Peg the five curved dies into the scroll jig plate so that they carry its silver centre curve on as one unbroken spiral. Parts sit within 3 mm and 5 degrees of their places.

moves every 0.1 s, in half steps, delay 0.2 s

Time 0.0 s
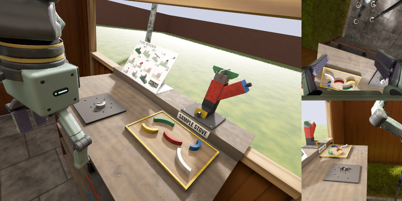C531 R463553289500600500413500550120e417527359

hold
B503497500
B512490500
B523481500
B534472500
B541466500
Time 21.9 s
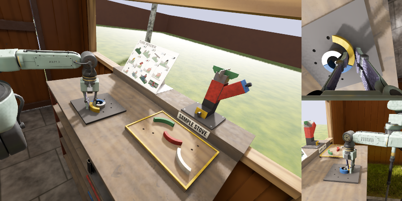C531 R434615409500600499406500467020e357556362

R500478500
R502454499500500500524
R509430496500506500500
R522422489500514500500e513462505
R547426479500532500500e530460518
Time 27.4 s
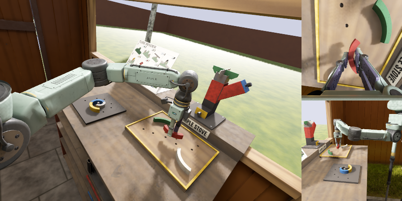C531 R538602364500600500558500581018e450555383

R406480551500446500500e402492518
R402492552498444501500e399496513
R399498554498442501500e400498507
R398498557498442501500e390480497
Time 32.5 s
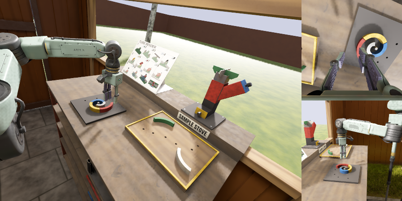C531 R464596403500600500413500550040e379544375

R597498422500474500500e581474521
R597500422499474498500e586474518
R597500422499476498500e590484517
R597500419499474498500e599508523
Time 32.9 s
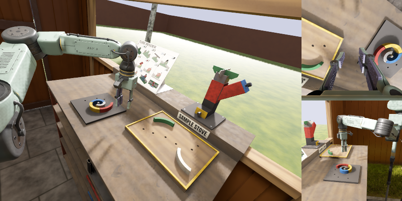C531 R483593387499600500406499534040e394538380

R596502420500474500500e603510518
R595502423500474500500e602496506
R597500419500474497500e609484494
R599498418500474497500e613506494
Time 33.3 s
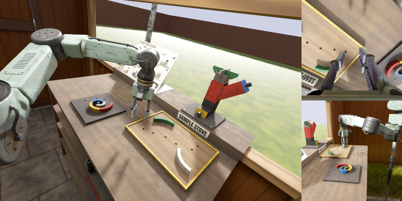C531 R503593371499600500401499517040e414537384

R595500423500476497500e612516489
R593504424499476498500
R593506424500476500500
R586514427502478499500
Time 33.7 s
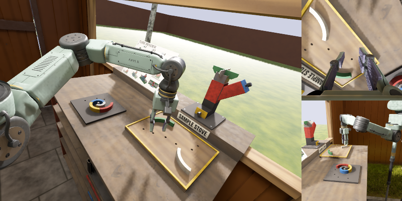C531 R523593355499600500400499499040e437537382

R573522441500480497500
R553534458500486497500e557512477
R536540472499490498500e538514485
R518538485e520512493
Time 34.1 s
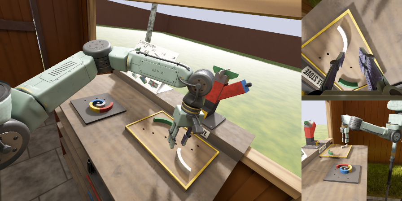C531 R541595340499600500402499483040e458538376

R505528497
R500518500
R501510502
R501504502
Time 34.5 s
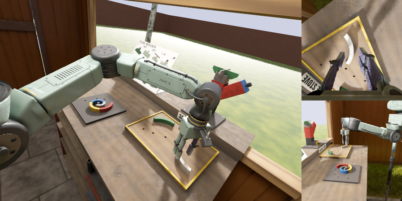C531 R546603336500600500402500478040e464540374

hold
hold
hold
R498514501500500500487
R498530501
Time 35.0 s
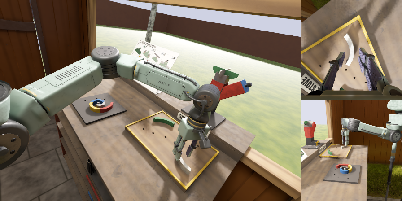C531 R546604336500600500402500478040e464541374

R498538501
R500534500
R500526500502500499500
R500518500
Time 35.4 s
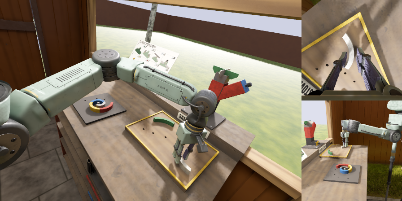C531 R545610336500600500402500478027e464544375

R499508498
R500502500
hold
R501500502500500500473
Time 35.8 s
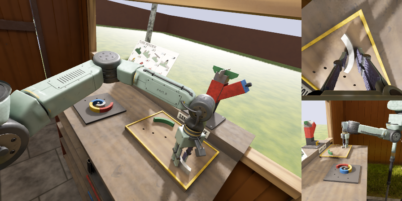C531 R545613336500600501402500478027e464546375

R500500500
hold
hold
hold
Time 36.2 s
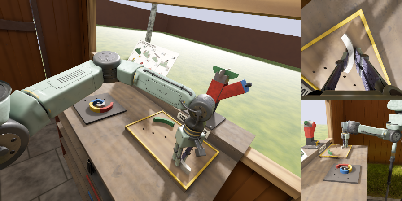C531 R545613336500600501402500478016e464546375

hold
hold
hold
R500478500e498484497
R497454502500502500500e495476496
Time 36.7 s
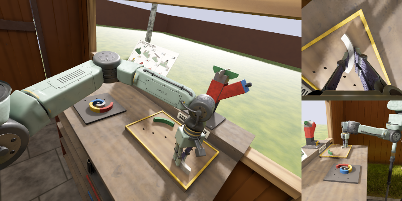C531 R545613336500600501402500478014e464546375

R489430512500508500500e483468500
R475422527500518500500e466466507
R454430549500534500500e441472520
R436446565500548500500e423488530
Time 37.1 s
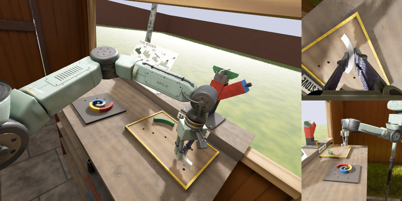C531 R544603338500600501402500482014e462542375

R423470579498558501500e411506536
R418484585498564501500e405516535
R413496588500566503500e400522531
R410498591501566502500e398524525
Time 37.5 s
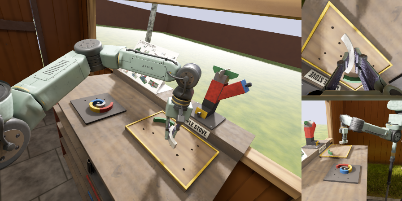C531 R531594352501600500401501517014e447539380

R413500591501566502500e399528520
R411498592500568500500e402530513
R413500591498568501500e407530507
R411500592501568502500e411530502
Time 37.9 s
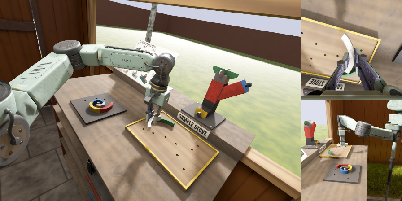C531 R512594370501600500420500560014e426544386

R411500592501568502500e415514494
R413498588501568502500e416494486
R413498591500568500500e421494482
R413498591500568500500e428502482
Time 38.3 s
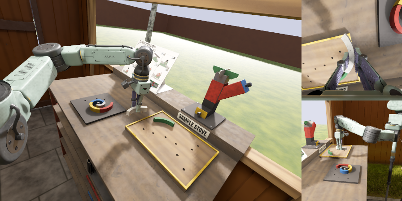C531 R494594389500600500457500590014e407550386

R413498591500568500500e436494479
R413498591501570502500e445496480
R411500589501568502500e451508483
R416504586500566500500e462518488
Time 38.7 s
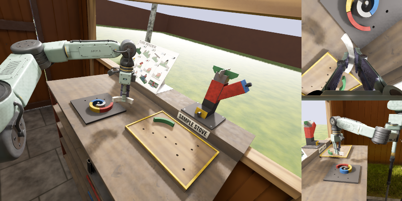C531 R476594408501600499504501600014e392549382

R421512583500560500500e468516489
R430520571500554500500
R449532553503540500500
R465538537503530500500
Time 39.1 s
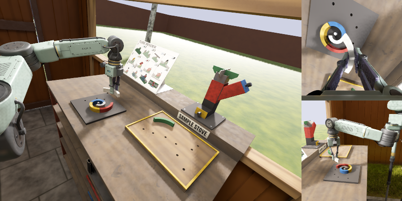C531 R459595425501600499546501589014e384551379

R484536519
R496528505500506500500
R502518499
R502508499
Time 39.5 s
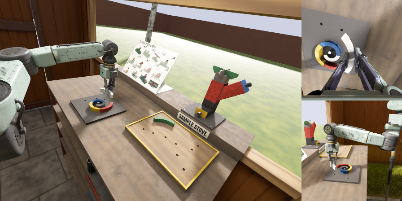C531 R452603432500600499561500579014e381557379

hold
hold
hold
R502504499
R503512500
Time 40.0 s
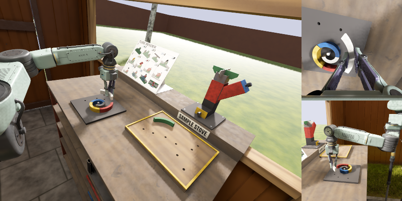C531 R452605432500600499562500579014e380558379

R503518500
R500520500e501506502
R499520498e496502498
R499518498
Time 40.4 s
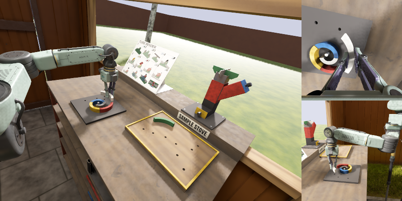C531 R453608432501600499562500579014e381560379

R500516500
R500516500
R499514498
R499512498
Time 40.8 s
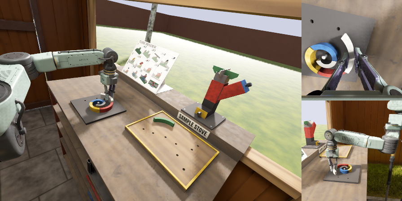C531 R453612432501600499562500579014e380561379

R500506500
R500504500
hold
hold
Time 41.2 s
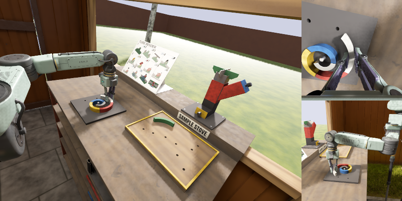C531 R453614432501600500562500579014e380563379

R500504500500500500510
R500504500500500500506
hold
hold
hold
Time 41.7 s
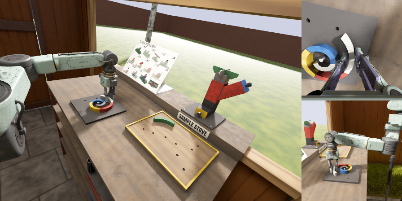C531 R453615432500600499562500579020e380563379

hold
R500478500
R502454499500500500519
R511430495e512460504
R523422491501496502500e522456507
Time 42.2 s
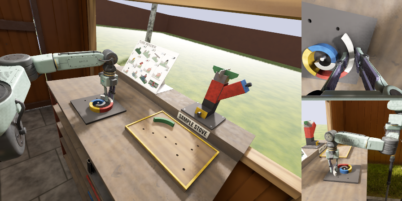C531 R453612432501600500562500579020e380563379

R548426481501492502500e534456510
R570440470500488500500e548464515
R592460460498486501500e560472519
R603476455498484501500e568480520
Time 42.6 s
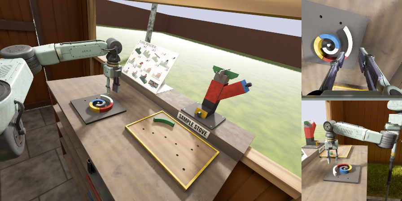C531 R460597429500600500559500581039e384554380

R612490450500482500500e575484520
R616498450500482500500e581490518
R615502451500482500500e584492514
R616502450500482500500e591492511
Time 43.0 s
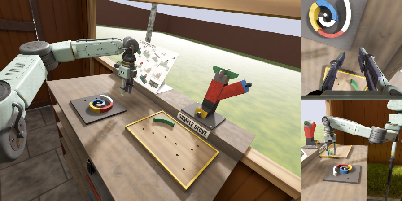C531 R481593419499600500548500587039e398549384

R614500449502482499500e593494508
R614500449502482499500e594496502
R616502450500482497500e601496497
R613506452499482498500e599498491
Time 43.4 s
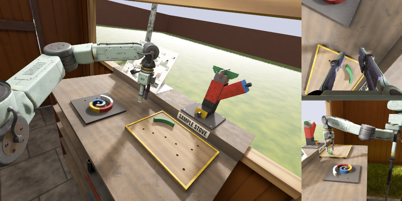C531 R505593409499600500537500593039e417548387

R604514456500482500500e596500486
R588522462502486499500
R567534470502490499500
R547540479502492499500
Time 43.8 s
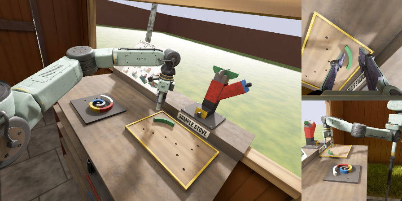C531 R527595400499600500525501597039e437547385

R523538491
R508530497
R499518498499500498500
R500510500
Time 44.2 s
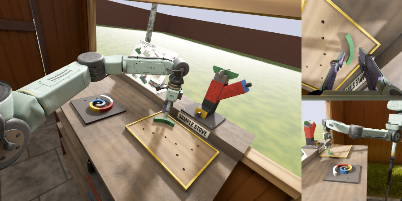C531 R536602396499600501520500598039e447551384

R500504500
hold
hold
hold
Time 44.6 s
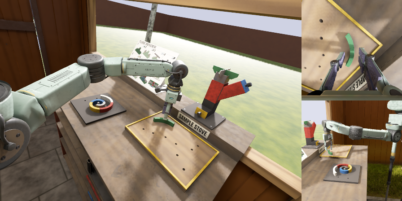C531 R535604396500600500520500598039e447553384

R501514502500500500487
R502528503e498508501
R501538502
R498534501
R500526500
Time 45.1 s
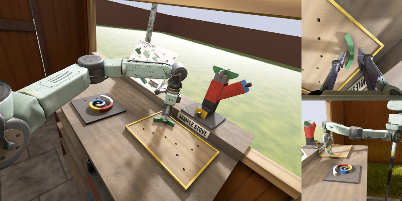C531 R536608396500600500520500598031e446554384

R500518500
R500508500
hold
hold
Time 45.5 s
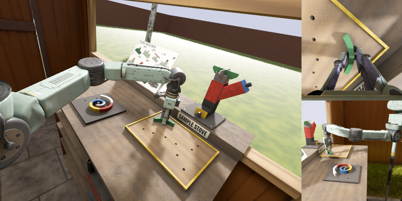C531 R536613396500600500520500598026e446556385

R500500500502500499474
hold
hold
hold
hold
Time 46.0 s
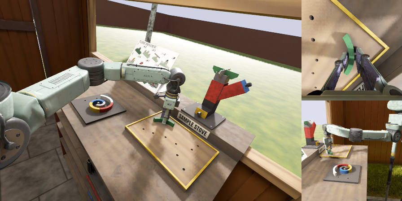C531 R536613396500600501520499598020e446557385

hold
hold
hold
R500478500
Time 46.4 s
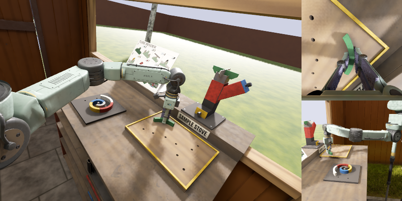C531 R536613396500600501520499598014e446557385

R497456502
R485432506500498500500e489464498
R468422510500492500500e476458500
R442428519498486501500e449460504
R420446525497482500500e426474510
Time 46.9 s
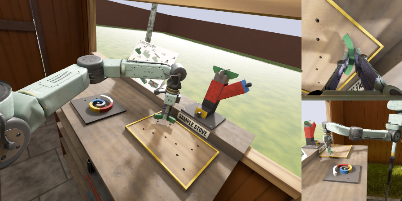C531 R534606397500600501520499598014e445553385

R400468531498478501500e408484511
R391482536500476500500e398490508
R384492537500474500500e395494503
R383496539498472501500e393498497
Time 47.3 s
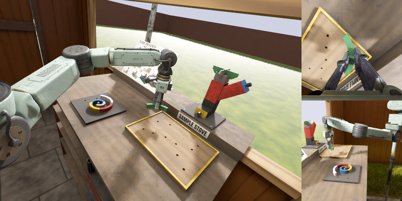C531 R519594401500600500507500600014e431547386

R383498539498472501500e399502493
R383500539498474501500e402502486
R382500537498474501500e403500480
R382498537498474501500e407500475
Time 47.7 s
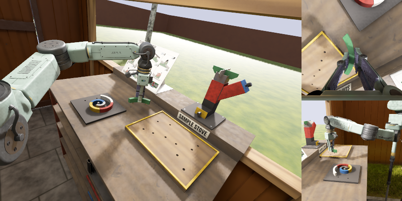C531 R495593409501600500488500599014e409546386

R383498539501472502500e412504472
R383498539501472502500e419502469
R384498537498474501500e424502465
R383498536498474501500e427502463
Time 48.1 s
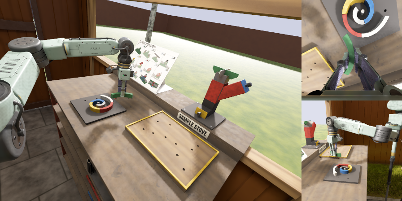C531 R471594417500600500470500595014e389547381

R380502538500474500500e432504462
R386504536501474502500e440506464
R397514534501476502500e451510469
R415522528500480500500e459512473
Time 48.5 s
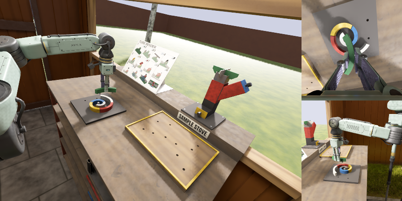C531 R447594425500600500452500588014e374548373

R436532521500486500500
R456536514500490500500
R479534505
R492526503
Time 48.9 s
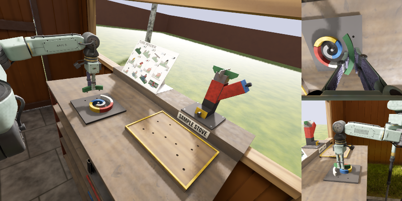C531 R428598431500600500440500580014e365551368

R500516500
R502508499
hold
R500498500
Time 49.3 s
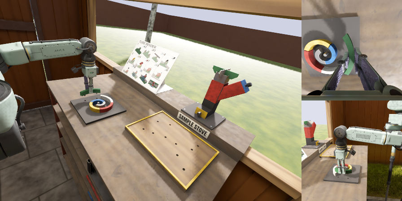C531 R425604431500600500438500579014e363554367

hold
hold
R499504498
R498512497500498503500
R498518497
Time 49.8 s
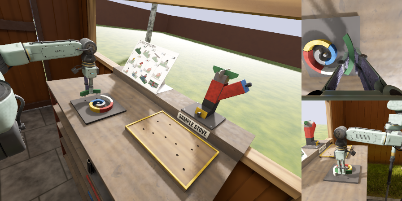C531 R426605431500600500438500579014e363555367

R500520497500500500500
R502520499e496508498
R500518500e500502500
R501516502
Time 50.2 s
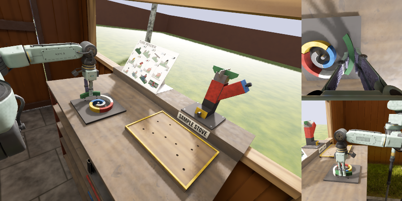C531 R425609431499600500438500578014e363556367

R500514500
R502512499
R500512500
R500508500
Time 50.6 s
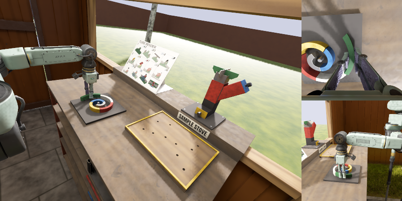C531 R425613431500600500438500578014e362558367

R500504500
hold
hold
R500504500500500500510
R500504500500500500506
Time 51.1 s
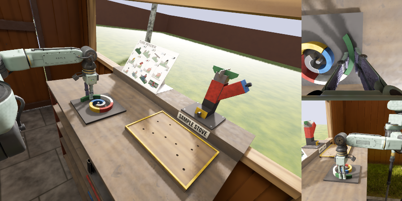C531 R425614431500600500438500578014e362559367

R500502500
hold
hold
hold
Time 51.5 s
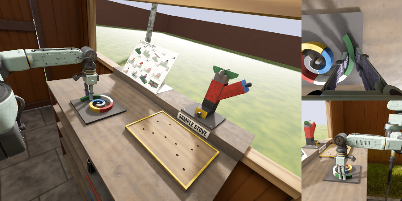C531 R425615431500600500438500578020e362559367

R500478500
R500454500500500500540
R499424498500500500540e502462496
R494408495500500500540e504450495
R488404489500500500540e499448488
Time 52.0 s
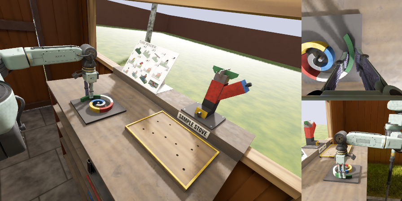C531 R425610431500600500438500578020e362557367

R482412485500500500540e493458483
R478428483500500500540e494464485
R478444483500500500540
R484462487500500500540
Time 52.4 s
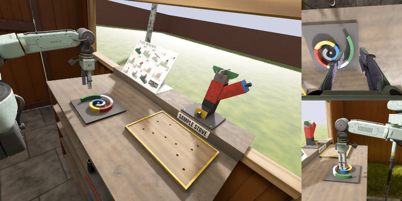C531 R423591429500600501438499578048e362547365

R491476491497500500540
R495490496498500501535
R497496500
R500500500500500500500
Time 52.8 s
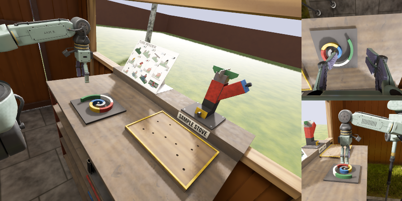C531 R420583426500600500438500578084e360543362

hold
hold
hold
hold
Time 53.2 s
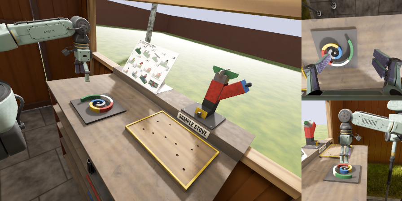C531 R420582426500600500438500578110e361543362

hold
hold
hold
hold
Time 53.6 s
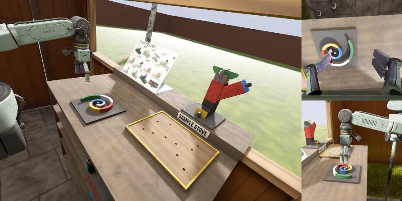C531 R420582426500600500438500578110e361543362

hold
hold
hold
hold
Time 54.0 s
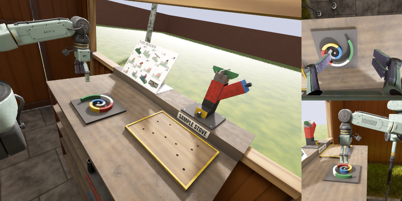C531 R420582426500600500438500578110e361543362

done
